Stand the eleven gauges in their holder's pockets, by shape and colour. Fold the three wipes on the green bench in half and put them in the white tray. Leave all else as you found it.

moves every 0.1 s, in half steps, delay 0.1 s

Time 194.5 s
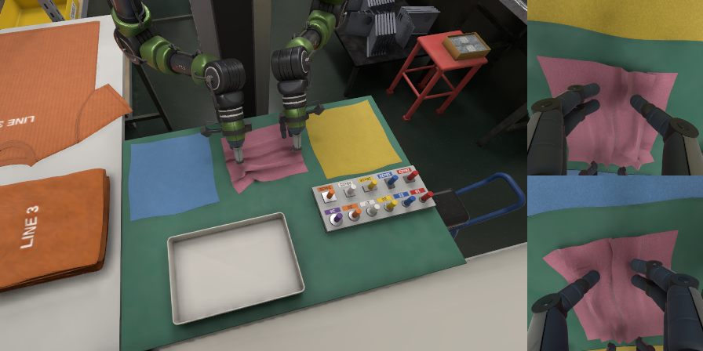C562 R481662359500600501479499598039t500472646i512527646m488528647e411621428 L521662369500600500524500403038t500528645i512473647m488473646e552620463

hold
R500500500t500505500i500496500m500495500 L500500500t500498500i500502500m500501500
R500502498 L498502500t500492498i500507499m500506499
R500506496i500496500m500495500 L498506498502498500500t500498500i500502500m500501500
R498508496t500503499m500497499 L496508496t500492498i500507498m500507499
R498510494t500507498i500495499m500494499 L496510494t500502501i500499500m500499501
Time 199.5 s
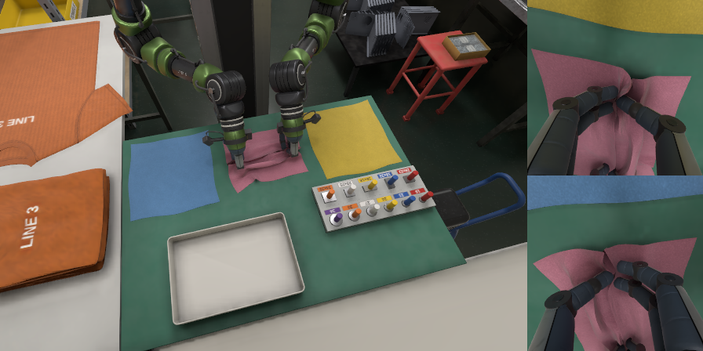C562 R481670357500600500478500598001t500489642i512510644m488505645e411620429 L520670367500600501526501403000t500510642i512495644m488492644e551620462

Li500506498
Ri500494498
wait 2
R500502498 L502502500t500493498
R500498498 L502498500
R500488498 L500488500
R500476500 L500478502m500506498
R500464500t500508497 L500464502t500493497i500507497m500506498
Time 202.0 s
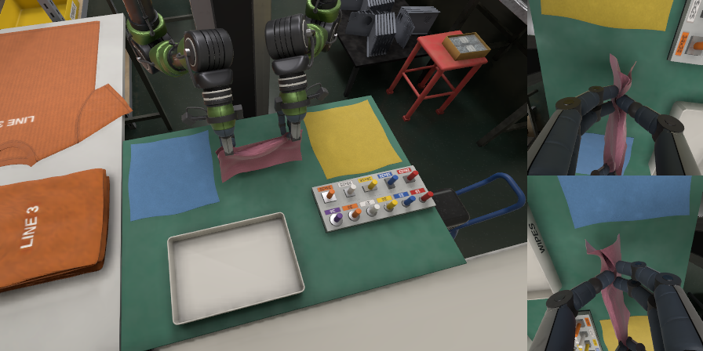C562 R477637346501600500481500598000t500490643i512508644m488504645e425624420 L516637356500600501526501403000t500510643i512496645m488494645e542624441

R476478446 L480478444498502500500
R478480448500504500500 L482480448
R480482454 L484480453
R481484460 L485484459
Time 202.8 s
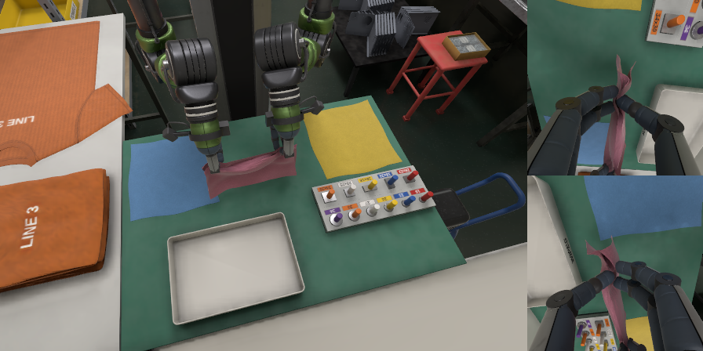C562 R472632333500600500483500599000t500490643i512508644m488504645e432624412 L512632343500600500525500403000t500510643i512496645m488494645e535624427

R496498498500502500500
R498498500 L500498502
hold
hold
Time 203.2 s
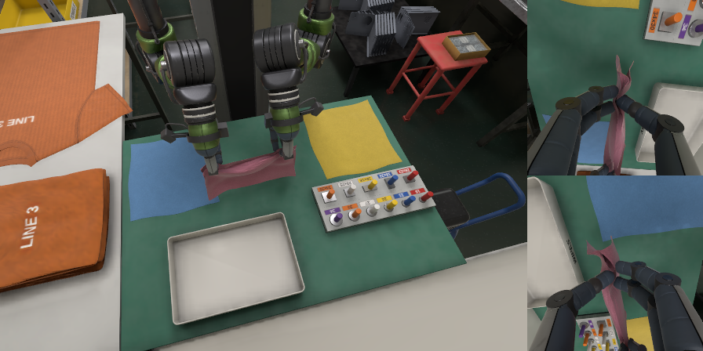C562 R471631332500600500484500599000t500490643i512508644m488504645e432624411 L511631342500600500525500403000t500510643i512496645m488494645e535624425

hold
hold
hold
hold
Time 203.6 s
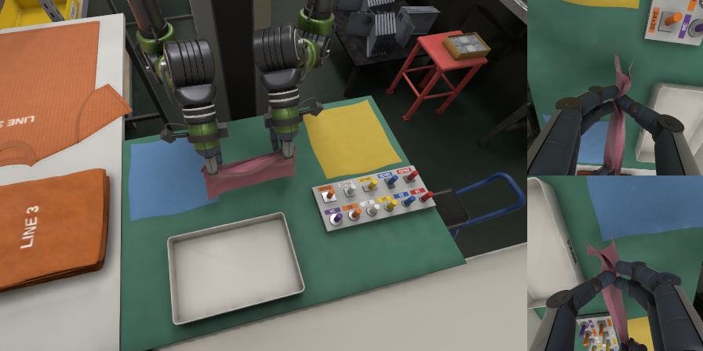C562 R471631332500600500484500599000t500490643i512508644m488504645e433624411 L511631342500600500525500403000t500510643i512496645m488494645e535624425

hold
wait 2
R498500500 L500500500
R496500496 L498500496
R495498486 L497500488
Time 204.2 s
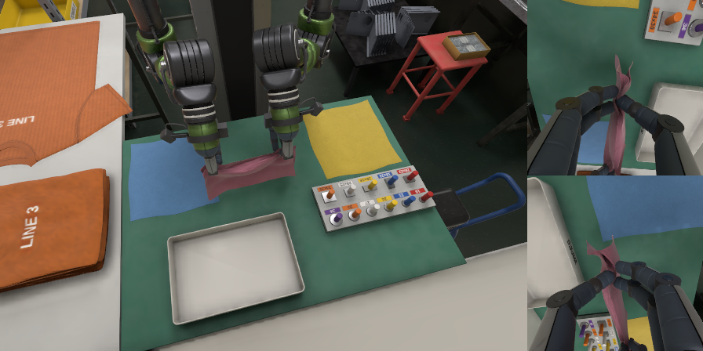C562 R471631332500600500484500599000t500490643i512508644m488504645e433624411 L511631342500600500525500403000t500510643i512496645m488494645e534623425

R492498477500502500500 L494498477
R489498465500504500500 L491498467
R485496457 L487496457
R482496448498504500500 L484496451
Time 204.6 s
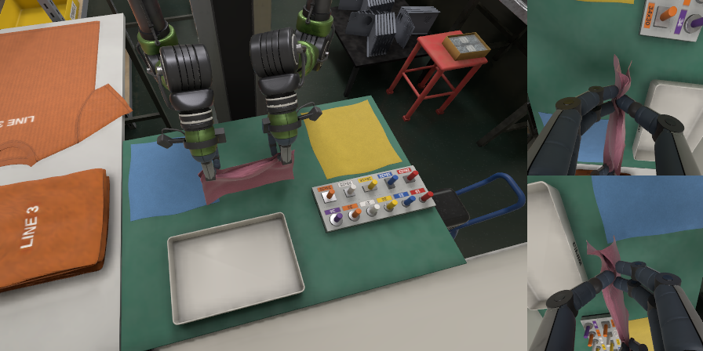C562 R470631327500600500485500599000t500490643i512508644m488504645e434624407 L510631337500600500525500403000t500510643i512496645m488494645e533623420

R480494442498506500500 L482496442498498500500
R477494438 L481496438
R477494434500506502500 L479496434
R475496432500506502500 L477496432
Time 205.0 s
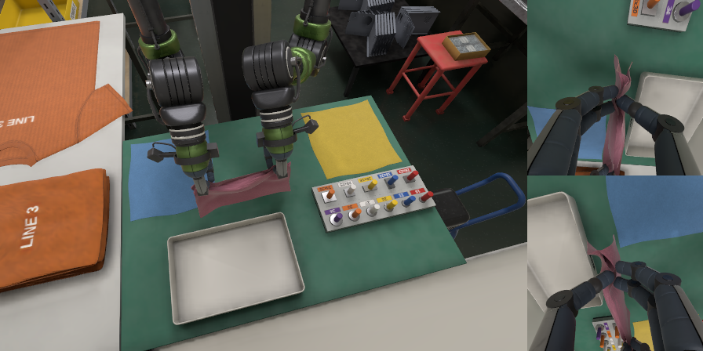C562 R467631319500600500487500599000t500490643i512508644m488504645e436624403 L507631328501600500525500403000t500510643i512496645m488494645e530621414

R477494430498508500500 L477496432500498500500
R475494430498508500500 L477494430
R475494430 L479494430
R477494430500506500500 L479494430
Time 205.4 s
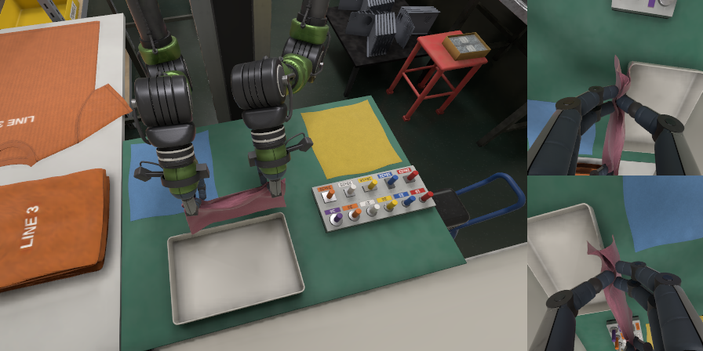C562 R463630308500600500491500600000t500490643i512508644m488504645e438623394 L503630317501600500526500403000t500510643i512496645m488494645e527618405

R480494428498506502500 L481496430
R484496428498506502500 L485498431498498500500
R486498427498506502500 L490500429
R492500427498506500500 L494502429
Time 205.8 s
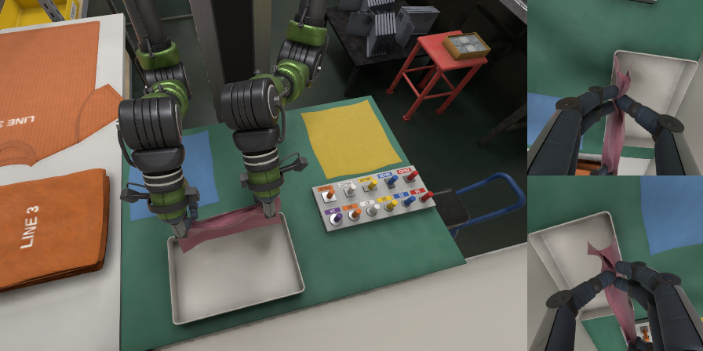C562 R460630295500600500494500600000t500490643i512508644m488504645e440620383 L500630305501600500527500404000t500510643i512496645m488494645e523612394

R496502427498508500500 L498502428
R502504426 L504504428
R506506426 L508506428
R510508429 L512510429498498502500
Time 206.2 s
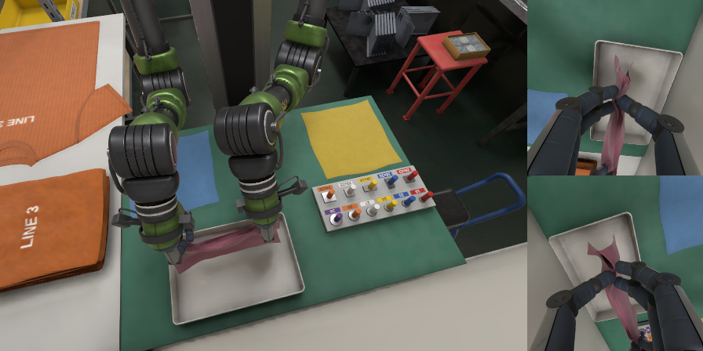C562 R460630285500600500497500600000t500490643i512508644m488504645e441617377 L499630294501600500527500404000t500510643i512496645m488494645e521608387

R511512431500502500500 L515514431
R511520435 L515522435
R511526439 L515528441
R510532447 L514532449
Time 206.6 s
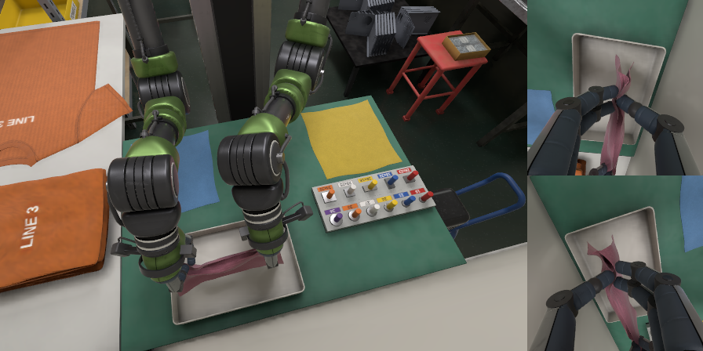C562 R461633272500600501498499600000t500490643i512508644m488504645e443612367 L501633282500600500528500404000t500510643i512496645m488494645e521602378

R509534457 L513536457
R507532466 L511534467
R506530476 L508532477
R503524482 L507524485
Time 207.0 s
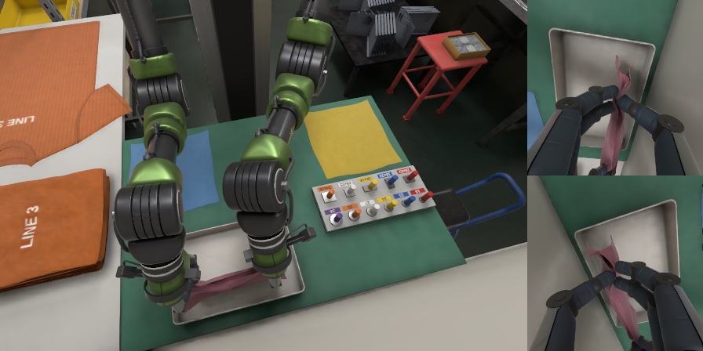C562 R463638266500600501498499600000t500490643i512508644m488504645e443610364 L502638276500600500528500404000t500510643i512496645m488494645e521599375

R503516490 L507518491
R502508494
L504506500
hold
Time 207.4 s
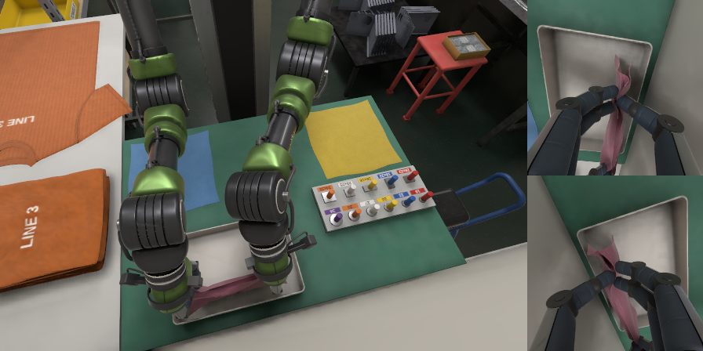C562 R463641264500600500498500600000t500490643i512508644m488504645e444610363 L503641274500600500528500404000t500510643i512496645m488494645e521598374

R500500502
hold
hold
hold
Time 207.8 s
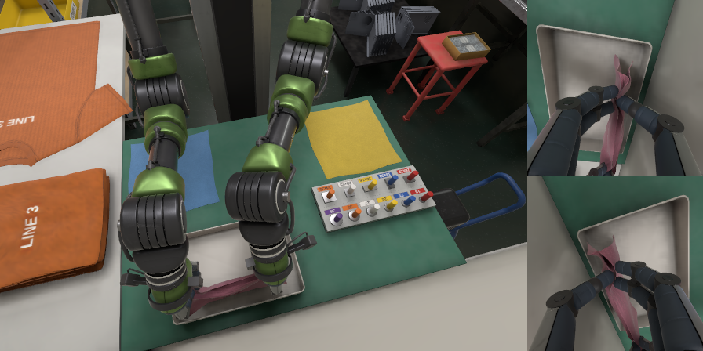C562 R463641264500600500498500600000t500490643i512508644m488504645e444610363 L503641274500600500528500404000t500510643i512496645m488494645e521598374

hold
R500498500 L504502502
R500500498 L504502500
R502502494 L506504496
R503504490m500490496 L507506491
R505506486 L507508487
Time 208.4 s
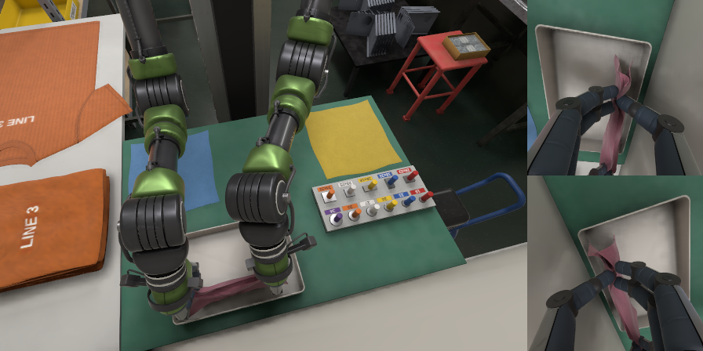C562 R463641263500600500498500600000t500490643i512508644m488504645e444609362 L503641273500600500528500404000t500510643i512496645m488494645e522597373

R505508484 L507510485
R505512486 L507514489
R503516492 L506518494500500500500
R500518502498502502500 L504520504
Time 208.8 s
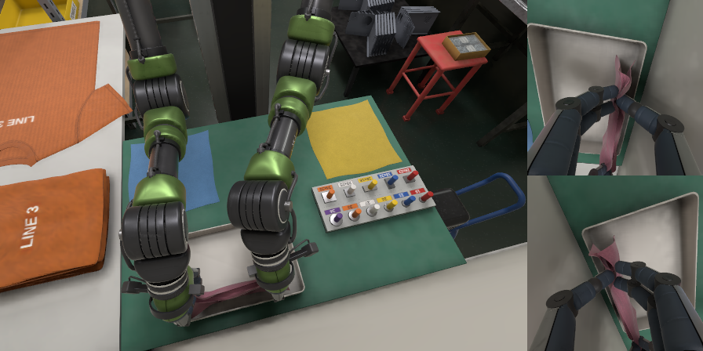C562 R464643261500600500498500600000t500490643i512508644m488504645e444608360 L504643270500600500528500404000t500510643i512496645m488494645e522595371

R497518514 L501518514
R496516520 L498518522
R496514524 L498516526
R496514526 L498516528
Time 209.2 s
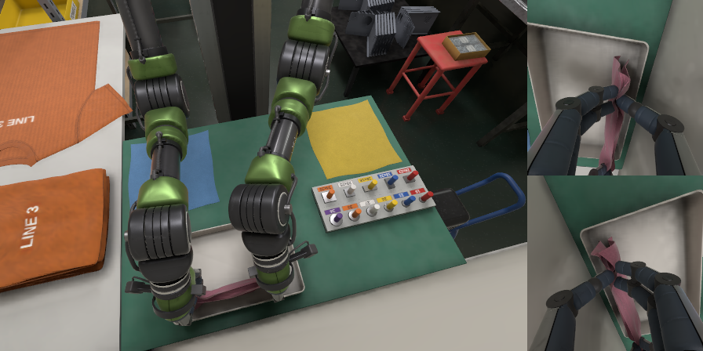C562 R463646262499600500498500600000t500490643i512508644m488504645e444610363 L504646272500600500528500404000t500510643i512496645m488494645e522597373

R494514526 L498516528
R494514526 L498516528
R494516526 L498518528
R496516524 L498518526
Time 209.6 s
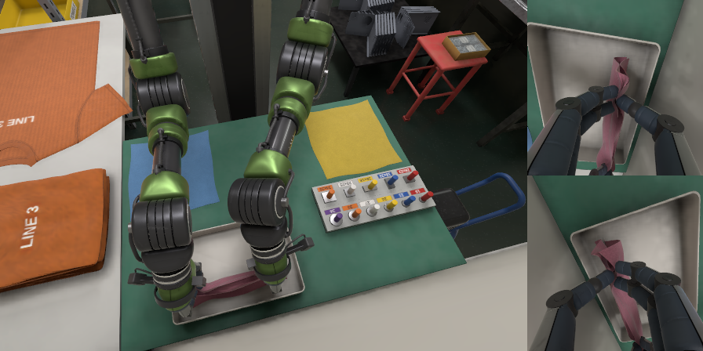C562 R463648266499600500498500600000t500490643i512508644m488504645e443612367 L503648275500600500528500404000t500510643i512496645m488494645e522600376

R496516524 L498518524
R496514522 L498516522
R496512520 L498514520
R497510514 L501510518
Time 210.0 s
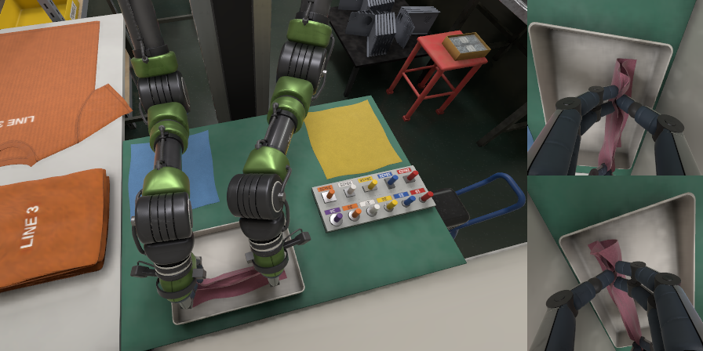C562 R462651269499600499498501600000t500490643i512508644m488504645e442614370 L502651278500600500528500404000t500510643i512496645m488494645e522602379

R499508512 L501508514
R499504508
hold
hold
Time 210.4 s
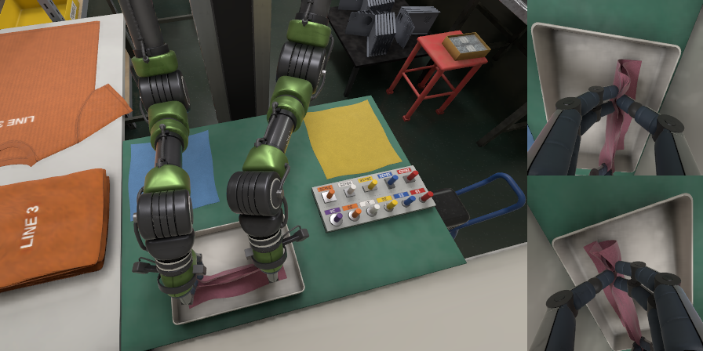C562 R462652270499600500498500600000t500490643i512508644m488504645e442614371 L502652280500600500528500404000t500510643i512496645m488494645e522603380

hold
R500500504 L502502506
R500502506 L501504508
R497506510 L501508512
R497510516 L499510516
R496514520 L498514520
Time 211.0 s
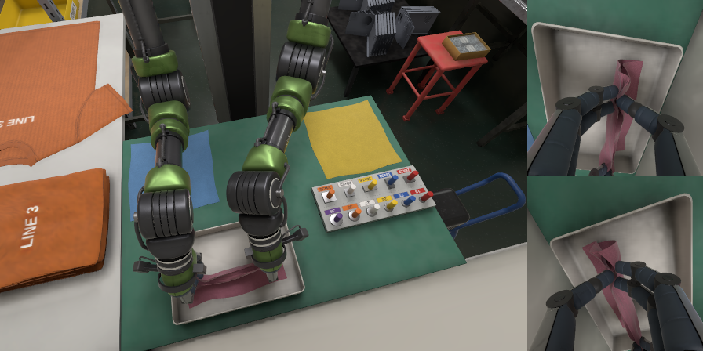C562 R461653271499600500498500600000t500490643i512508644m488504645e442615372 L502653281500600500528500404000t500510643i512496645m488494645e522604381

R496516522 L498518524
R496518524 L498520526
R494520524 L498522528
R494520526 L498522528
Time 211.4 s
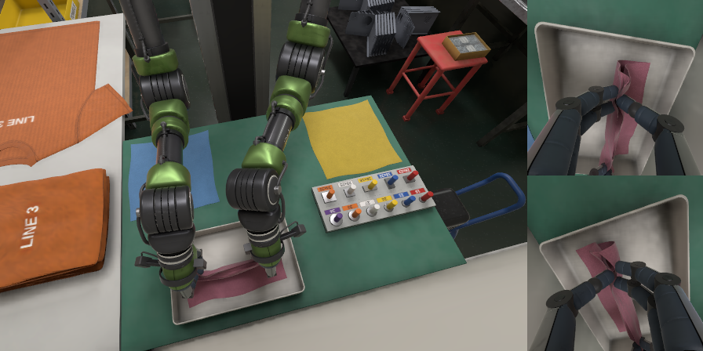C562 R461655274499600500499500600000t500490643i512508644m488504645e441617375 L501655284500600500528500404000t500510643i512496645m488494645e522606384

R494522526 L498524528
R494522524 L496522526
R496522524 L498524524
R496524524 L498524524
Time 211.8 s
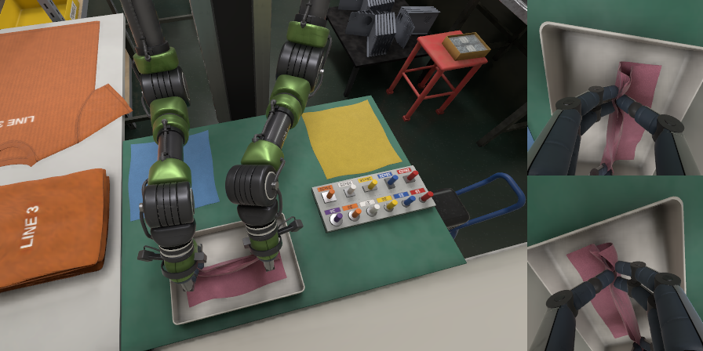C562 R460658277499600499498501600000t500490643i512508644m488504645e440618378 L500658287500600500528500404000t500510643i512496645m488494645e523608386

R496524524 L498524524
R494524522 L498524524
R494524522 L498524524
R496520520500500500500 L498524522
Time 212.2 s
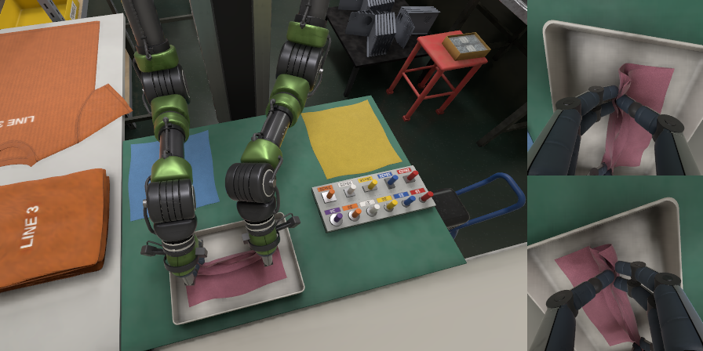C562 R459663281499600500498500600000t500490643i512508644m488504645e439619382 L499663290500600500528500404000t500510643i512496645m488494645e523610390

R497518518 L498520520
R497514516 L499516516
R497510512 L501512512
R499506508t500509496i500495498
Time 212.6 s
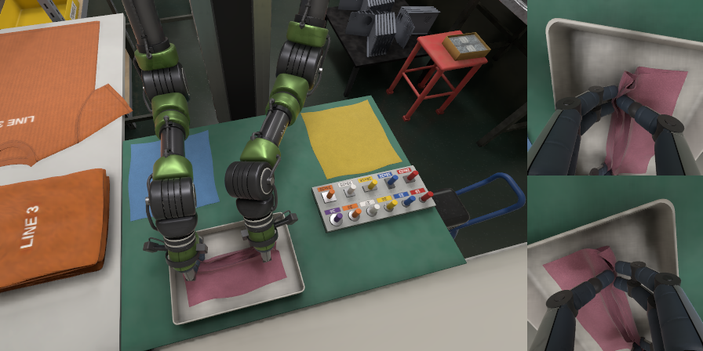C562 R459665283500600500498500600000t500490643i512508644m488504645e439620385 L499665293500600500528500404000t500510643i512496645m488494645e523611391

hold
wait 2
R500500504t500507497i500496499m500493497 L502500504t500492497i500507497m500505498
R500498504t500501500i500502501m500501500 L502498504t500499500i500498500m500498500
R500496504t500493502i500508502m500511501 Lt500506502i500489501m500490501
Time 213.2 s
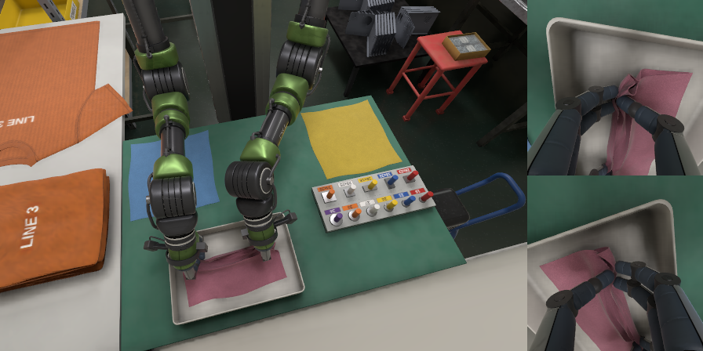C562 R459666283500600499498501600000t500490643i512508644m488504645e438620385 L499666293500600500528500404000t500510643i512496645m488494645e523611392

Rt500490503i500510502m500514501 Lt500509502i500486501m500488501
Rm500513501 Lt500509502i500488501
R502498502m500507501 Lm500494501
Lm500498501
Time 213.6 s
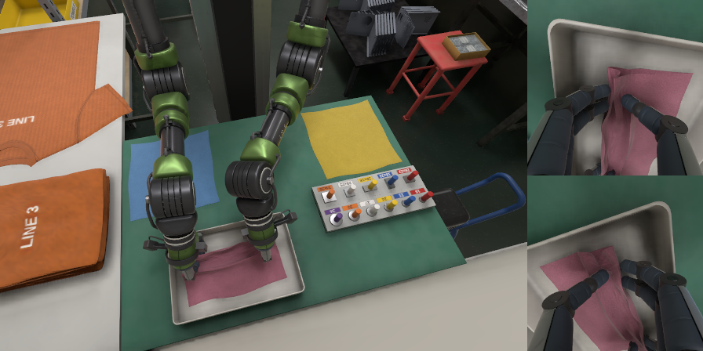C562 R458666284499600500498500600019t500481646i512517646m488517646e438620385 L499666293500600500528500404019t500518645i512483646m488483646e523611392

hold
L502498502
hold
Li500501500
hold
hold
R502496502 L502498502
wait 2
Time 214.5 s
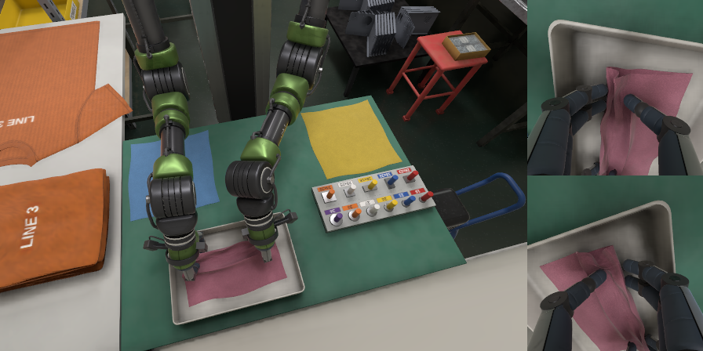C562 R458665284499600500498500600021t500480646i512518647m488518647e439620385 L499666293500600500528500404021t500520645i512482646m488482647e523611392

hold
R500496506 L502496506
R499494510 L499492510
R497488518 L497484516
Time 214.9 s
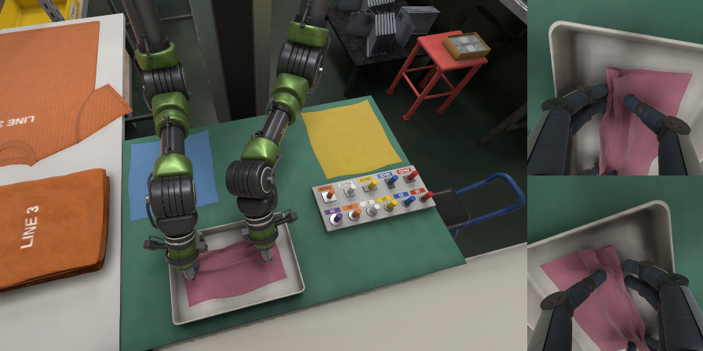C562 R458665284499600500498500600021t500480646i512518647m488518647e438620385 L499666294500600500528500404021t500520645i512482646m488482647e523612392

R496480522 L494478520
R496472520 L497470518
R497466516500498500500 L497468516
R497464512 L499464512
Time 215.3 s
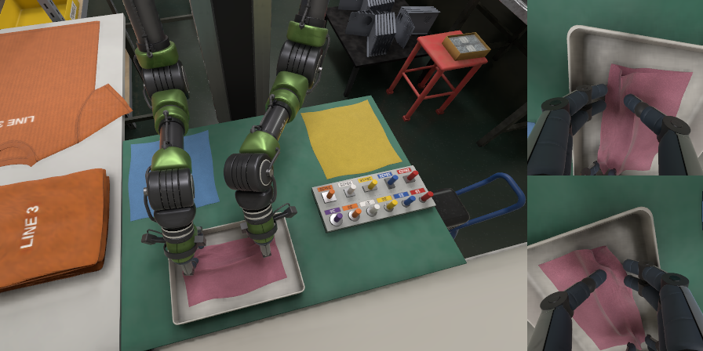C562 R458662286500600499498500600021t500480646i512518647m488518647e438621387 L498662296500600500528500404021t500520645i512482646m488482647e524613394

R499462508 L499462508
R500462506 L499460508
R500460504 L500458506
R500460504 L500460506
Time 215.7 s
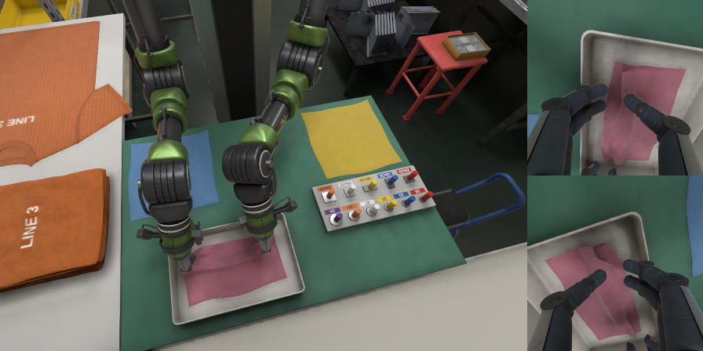C562 R458657287500600500498500600021t500480646i512518647m488518647e438621388 L498657297500600500528500404021t500520645i512482646m488482647e524613394

R500462504 L500462504
R500468504 L500470504
R500476504 L500476502
L500486502502500498500
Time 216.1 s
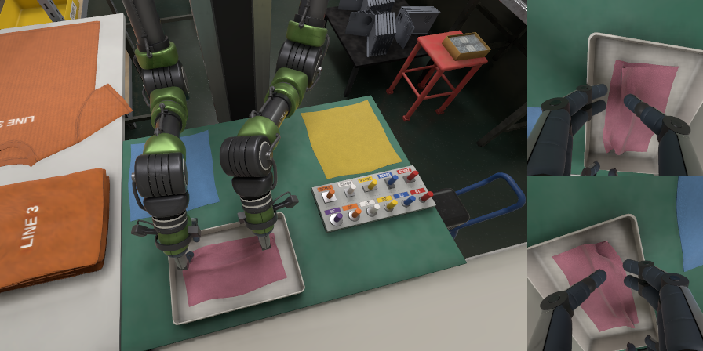C562 R457651288500600500498500600021t500480646i512518647m488518647e438621386 L498651297500600500528500404021t500520645i512482646m488482647e523612394

hold
hold
L502498502500500500500
hold
hold
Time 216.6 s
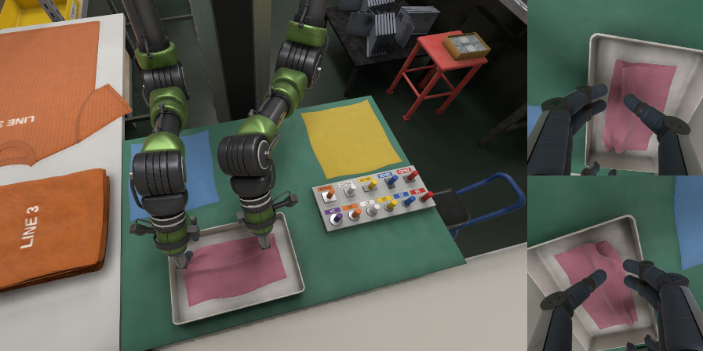C562 R457650288500600500498500600021t500480646i512518647m488518647e438621386 L498650297501600500528500404021t500520645i512482646m488482647e523612393

B499500500
B492504500
B479511500
B465519500
B457523501
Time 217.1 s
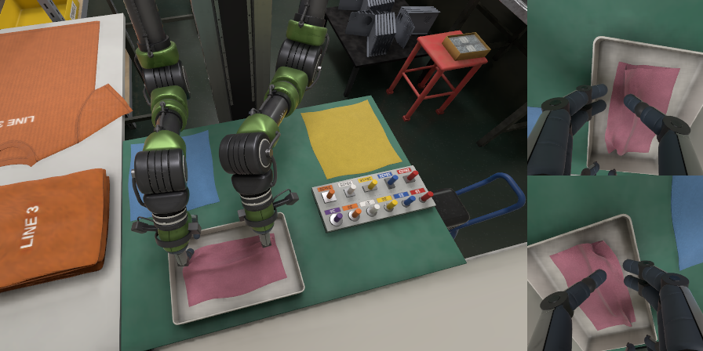C562 R458651291500600500498500600021t500480646i512518647m488518647e439621390 L498651300501600501528501404021t500520645i512482646m488482647e524612398

R505490512 B455524501
L502498504 B459522500
B470516500
B485508500
